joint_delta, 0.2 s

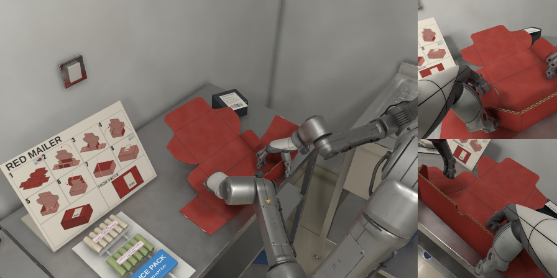R joints 17 32 -58 113 3 -66 64, 504 -75 20, -3 16 -99, 99 17 -1, 84, tips 10 1 134, 25 102 136, 7 100 134, -11 94 131. L joints 8 29 -34 112 19 -55 42, 558 139 48, 3 -36 -93, -98 15 -9, 61, tips 12 -11 134, 25 -88 136, 7 -89 135, -11 -90 131. Torso joints 901. Base. Camera 68 854 1001, 48 -60 -64, -78 -62 1

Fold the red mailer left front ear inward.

R502501499496516499497502t500499500i500499500m500503502r500509500 L548469491461535467516497t500498500i500499500m500501500r500500500 B500500500
